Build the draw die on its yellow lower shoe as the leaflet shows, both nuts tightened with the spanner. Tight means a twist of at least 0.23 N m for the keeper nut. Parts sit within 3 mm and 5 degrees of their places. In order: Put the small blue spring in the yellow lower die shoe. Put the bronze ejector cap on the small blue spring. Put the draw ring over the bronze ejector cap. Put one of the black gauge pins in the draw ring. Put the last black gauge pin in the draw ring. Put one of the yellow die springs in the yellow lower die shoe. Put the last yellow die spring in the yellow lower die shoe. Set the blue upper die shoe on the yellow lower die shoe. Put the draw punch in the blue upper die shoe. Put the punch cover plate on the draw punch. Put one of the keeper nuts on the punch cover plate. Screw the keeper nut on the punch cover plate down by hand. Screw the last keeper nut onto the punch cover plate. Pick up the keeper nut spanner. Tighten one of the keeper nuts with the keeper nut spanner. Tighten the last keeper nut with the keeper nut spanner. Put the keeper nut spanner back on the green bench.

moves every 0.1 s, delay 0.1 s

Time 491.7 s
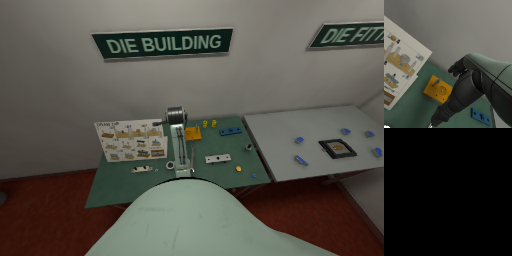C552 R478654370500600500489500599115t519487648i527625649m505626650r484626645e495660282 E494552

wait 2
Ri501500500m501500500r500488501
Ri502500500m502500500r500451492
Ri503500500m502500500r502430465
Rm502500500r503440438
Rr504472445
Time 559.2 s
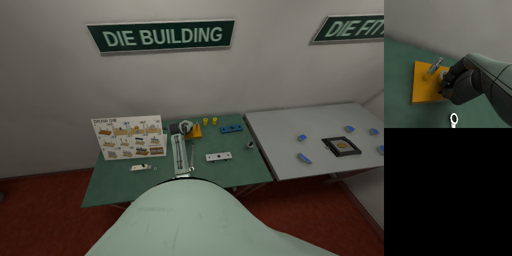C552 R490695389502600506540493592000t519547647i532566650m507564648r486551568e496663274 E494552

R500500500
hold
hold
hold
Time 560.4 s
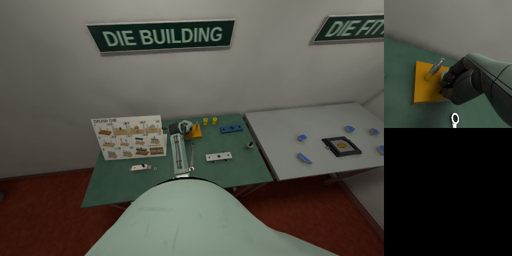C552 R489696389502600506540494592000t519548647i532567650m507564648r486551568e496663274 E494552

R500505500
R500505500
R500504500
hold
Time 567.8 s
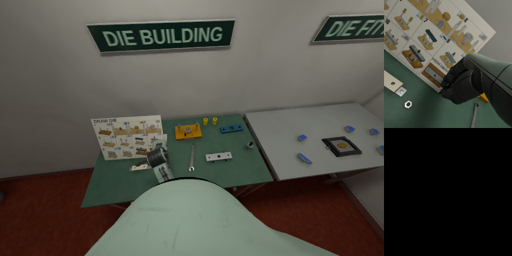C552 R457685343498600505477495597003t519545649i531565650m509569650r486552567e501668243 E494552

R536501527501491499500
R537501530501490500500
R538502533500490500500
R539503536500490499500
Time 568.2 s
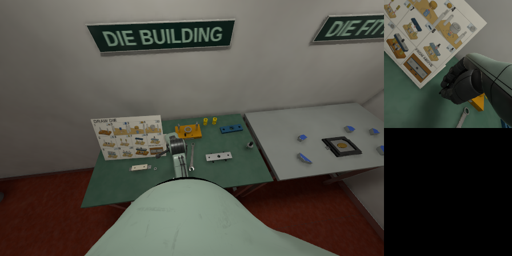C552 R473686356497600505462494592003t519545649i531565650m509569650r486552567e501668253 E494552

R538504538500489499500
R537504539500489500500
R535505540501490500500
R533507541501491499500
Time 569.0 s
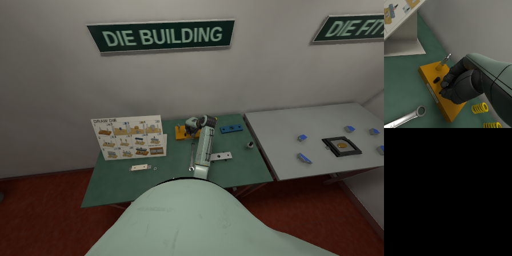C552 R501691387496600503437495578003t519545649i531565650m509569650r486552567e510659284 E494552

hold
hold
hold
hold
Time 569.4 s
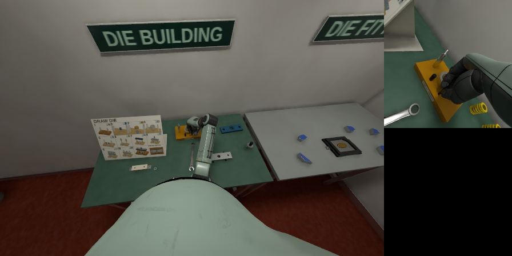C552 R502693390496600504436494577003t519545649i531565650m509569650r486552567e511658286 E494552

R500502500t502511497
R499504500
R499505500
R500504500
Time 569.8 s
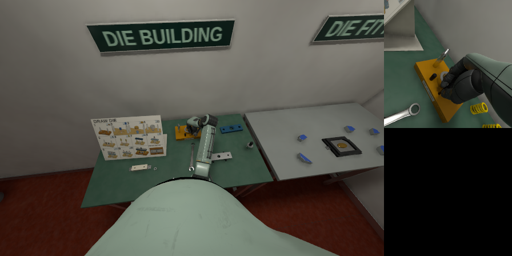C552 R502694390496600504436494577002t520545649i531565650m509569650r486552567e510658286 E494552

R500504500
R500505500
R500505500
R500504500
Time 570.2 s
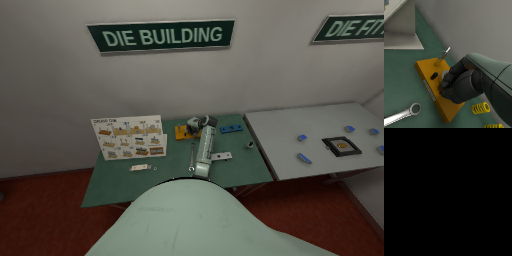C552 R502696390496600504436494577002t520545649i531565650m509569650r486552567e510658285 E494552

R500504500
R500504500
hold
hold
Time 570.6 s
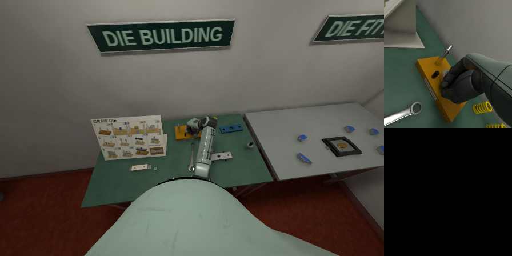C552 R502698390496600504436494577002t520545649i531565650m509569650r486552567e510658285 E494552

R499501500t501507498i499497499m499496499
Rt500502500i500499500m500499500
Rt500499500i500501500m500501500
hold
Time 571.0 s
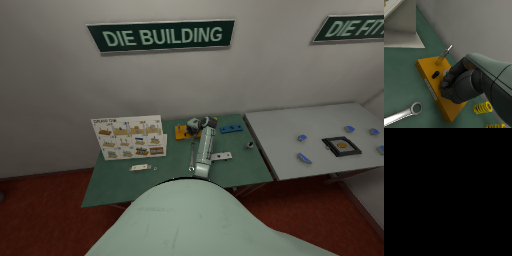C552 R502698390496600505436494577004t520544649i531566650m508569650r486552567e510658285 E494552

Ri500501500m500502500
Rt500500499i500501500
Rt500499500i500502500m500503501
Rt500499500m501504501
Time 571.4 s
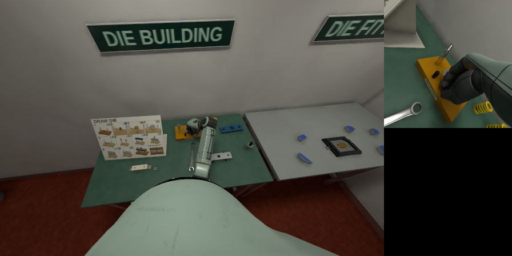C552 R502698390496600504436494577006t520543649i531567650m508569649r486552567e510659285 E494552

R500498500
R500489500m501505501
R500478501t500499500i500501500m500505501
R502466503500501500500t500496500i500506500m500505500r500498503
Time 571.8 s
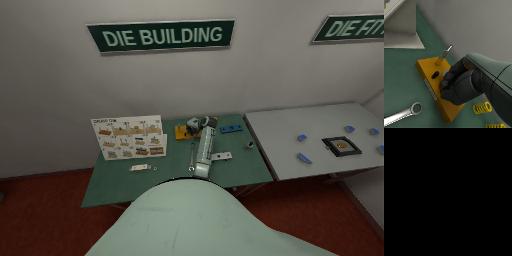C552 R502694390496600505436494577010t520542649i531569650m509573650r486552567e510658286 E494552

R505458507499503500500t500492500i500509500m499506500r500497507
R512457515499506499500t500490500i500511500m499508500r500497508
R518463522499509499500t500489500i500511500m499510500r500498508
R523474528498513499500t500489500i499511500m500511500
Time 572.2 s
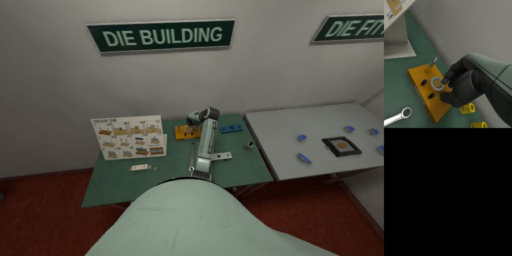C552 R506677395497600504442495581028t520533649i531579650m508581650r486549575e513653295 E494552

R527485533498516499500t500491500i499509500r500500504
R528497535499516499500
R529507535499516499500m500500499
R528516534499516499500
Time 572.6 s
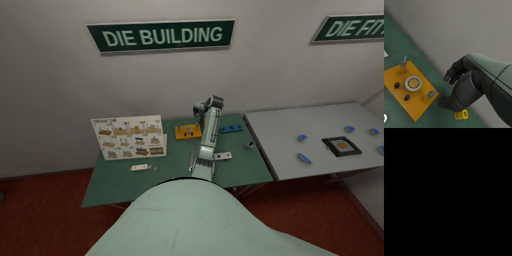C552 R518672410499600501462498592048t520523649i530589650m508590650r486548580e517645306 E494552

R526524532500515499500
R522533526500513498500
R517537519501510498500
R509533511501505499500
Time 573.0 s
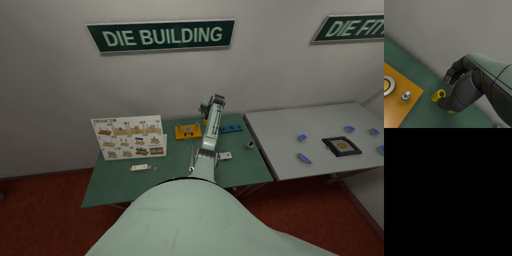C552 R528684422500600499482501598048t520522649i530590650m508590649r486549580e519639312 E494552

R504525505501502499500
R501513501
R500505499
R499501500501500500500
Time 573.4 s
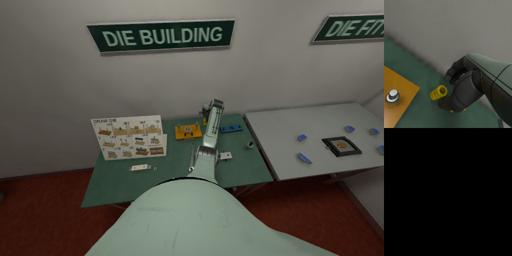C552 R530692424500600499485501599048t520522649i530590650m508590649r486549580e519639312 E494552

hold
R500502500
R500507500
R500512500
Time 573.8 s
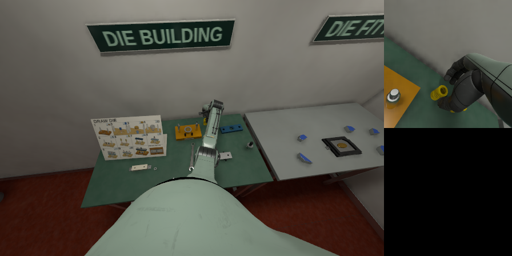C552 R530693425500600500486500599048t520522649i530590650m508590649r486549580e519639312 E494552

R500515500
R500514500
R500508500
hold
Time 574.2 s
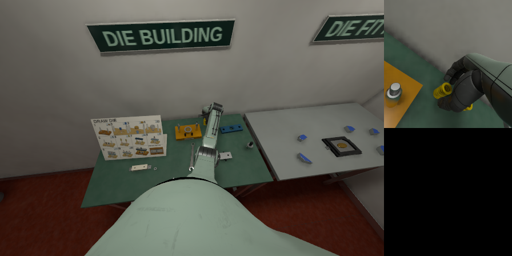C552 R530699425500600500485500599048t520522649i530590650m508590649r486549580e519639312 E494552

hold
Rt500504500i500497500m500499501
Rt500507500i500494500m500496501
Rm500495500
Rt500506500i500494500m500494500
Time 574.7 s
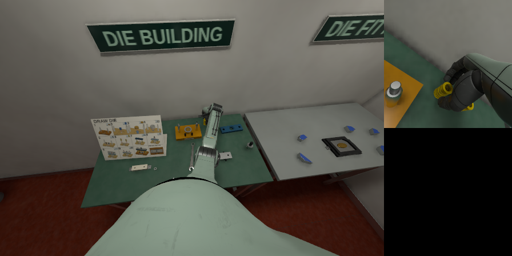C552 R530699425500600500485500599040t520527649i530585650m508587650r486549580e519639312 E494552

Rt500505500i500494500m500494500
Rt500505500i500494500m500495500
Rt500505500i500494500m500494500
Rt500505500i500499500m500494500
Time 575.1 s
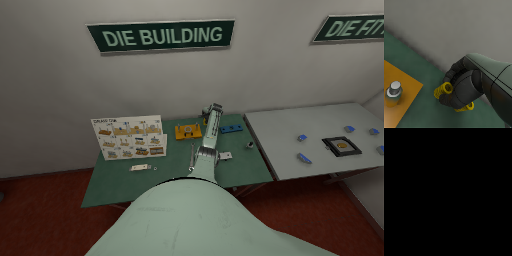C552 R530699425500600500485500599027t520533649i530579650m508580650r486549580e519639312 E494552

Rt500500499m500494500
Rt500506498i500496499m500498499
Rt500513497i499492498m500496498r500500497
Rt501514497r500500496
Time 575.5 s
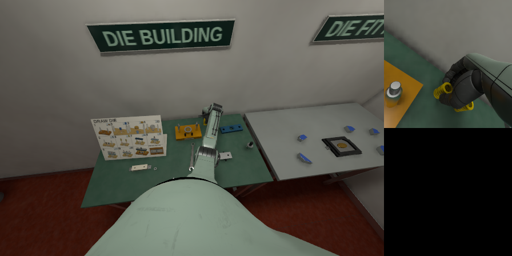C552 R530699425500600500485500599025t520533649i531578650m508577650r486549580e519639312 E494552

Rt501515496i499493498m500494497
Ri499492498r500500497
Rr500500497
Rr500500497
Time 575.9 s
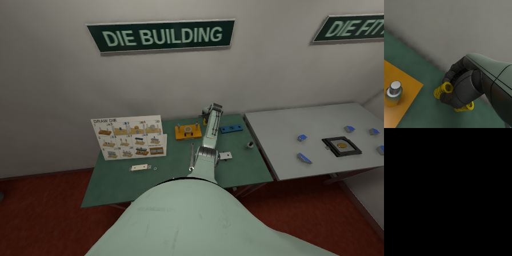C552 R530699425500600500485500599023t519535649i531577650m508577650r486549574e519639312 E494552

Rr500501497
R500497500r500501497
R499488499
R496477498r500501497
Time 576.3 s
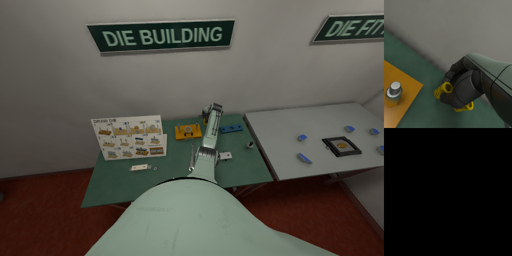C552 R530697424500600500486500599023t519535649i531577650m508577650r486550571e519639312 E494552

R487466494t502515496i499491498m499493498r500501497
R478461489
R471462485t502517495i499490497m499492497r500501498
R467466483t502519495i498489497r500501499
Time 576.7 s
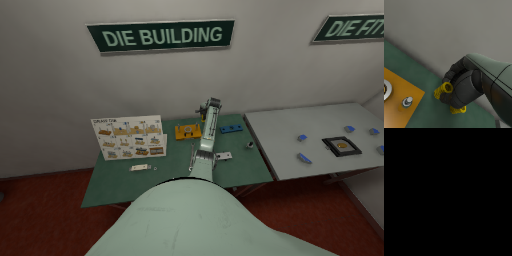C552 R521681420500600501486499599022t520535649i531577650m508577650r486551568e514643308 E494552

R464470482t502520494m500491496
R462473481
R460476480
R458479479
